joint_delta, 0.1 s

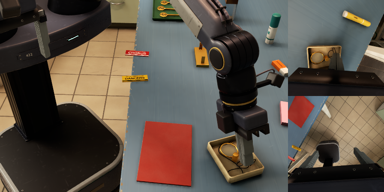R joints -6 19 5 95 -22 71 19, 454 -202 1034, 0 0 -100, 0 -100 0, 110. L joints -10 80 -13 31 -9 49 80, 773 101 835, 40 -6 -91, 85 -35 40, 0. Torso joints 503. Camera 981 -347 1396, -57 48 -66, 64 77 1

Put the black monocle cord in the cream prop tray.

L501502500495500503499514
